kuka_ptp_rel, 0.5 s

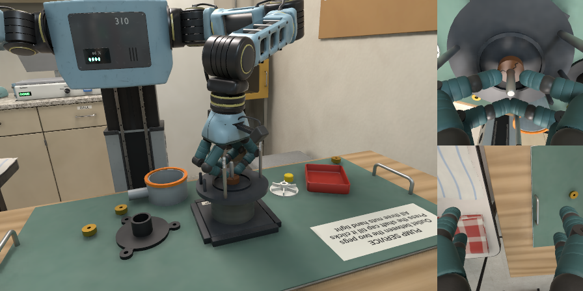R joints 111 54 -101 103 -77 93 138, 471 -234 243, 0 0 -100, 0 100 0, 112, tips 19 -66 131, 19 66 131, -19 66 131, -19 -66 131. L joints 91 50 -104 95 -85 78 -19, 482 233 88, -9 -5 -99, 47 -88 0, 16, tips 19 16 108, 19 -15 109, -19 -5 108, -19 5 108. Torso joints 744. Base. Camera 966 146 322, -93 15 -33, 17 98 -4

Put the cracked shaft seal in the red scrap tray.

R: PTP_REL {A1 -0.02, A2 -0.01, A3 -0.01, A4 -0.05, A5 -0.01, A6 -0.01, A7 -0.04}
L: PTP_REL {A1 -0.28, A2 0.00, A3 0.61, A4 -0.07, A5 -0.16, A6 -1.22, A7 16.38}
L: GRIP(0.9)
L: SET_thumb({thumb_x 0.0, thumb_y -2.0, thumb_z -1.0})
L: SET_index({index_x 0.0, index_y 2.0, index_z -3.0})
L: SET_middle({middle_x 0.0, middle_y 2.1, middle_z -3.0})
L: SET_ring({ring_x 0.0, ring_y -1.2, ring_z -2.1})
